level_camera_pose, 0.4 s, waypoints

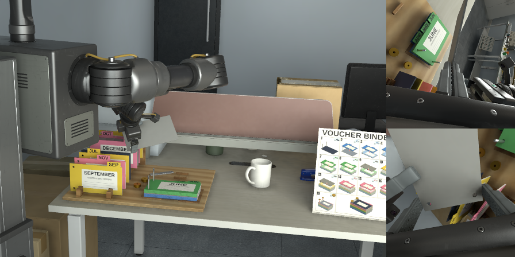R -213 526 1777, -12 70 71, 35 70 -63, 104. L -185 489 1829, 62 61 -49, 12 -69 -71, 2. Base. Camera 1489, 1 27 96, 100 -3 0
R447632694488570571535570437104 L454622707562561451512431429002 B500500500

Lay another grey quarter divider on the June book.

R447632694488570571535570437095 L454622707562561451512431429016
